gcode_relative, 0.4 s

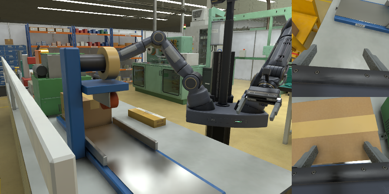R 229 -792 198, 46 -45 -77, -70 -72 0, 109. L 569 27 194, 65 -44 -62, -57 -82 0, 110. Camera 1423 -225 431, -96 -19 -21, -19 98 0

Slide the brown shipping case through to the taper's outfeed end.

T1 G91 G1 X-5.1 Y-4.5 Z0.0 A0.0 B0.0 C0.0 S110.0
